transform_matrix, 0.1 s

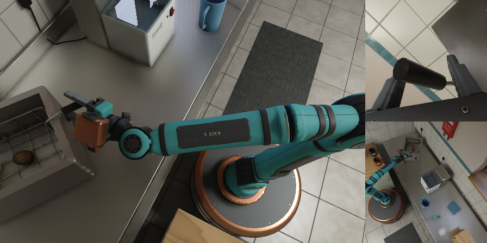R 656 -291 1130, 68 -74 0, 36 33 -87, 57. Camera 497 93 1744, -18 -36 -92, -94 33 6
matrix: -0.642 0.361 0.676 0.656 -0.588 0.334 -0.737 -0.291 -0.492 -0.871 -0.002 1.130; gripper: 0.057

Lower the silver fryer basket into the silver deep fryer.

matrix: -0.641 0.362 0.677 0.640 -0.588 0.334 -0.736 -0.274 -0.493 -0.870 -0.002 1.131
